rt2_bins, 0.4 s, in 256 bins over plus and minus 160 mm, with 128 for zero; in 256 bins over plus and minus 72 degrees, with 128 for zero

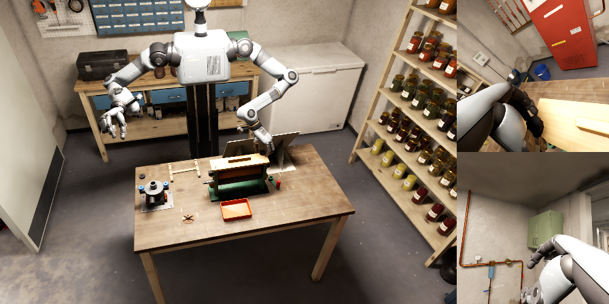R 593 -420 557, 81 14 -57, 51 -63 58, 19, tips 16 22 123, 26 70 125, 6 44 75, -13 40 67. L 475 234 249, -1 0 -100, -69 -72 0, 40, tips 17 -18 123, 26 -75 124, 6 -75 124, -13 -41 67. Base. Camera 1579 -204 1288, -73 17 -66, 22 98 1

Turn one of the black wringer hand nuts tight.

0 128 128 128 128 128 128 205 128 128 128 128 128 128 128 128 128 128 128 128 128 128 128 128 128 125 181 128 122 128 128 133 128 128 133 128 128 128 128 128 128 128
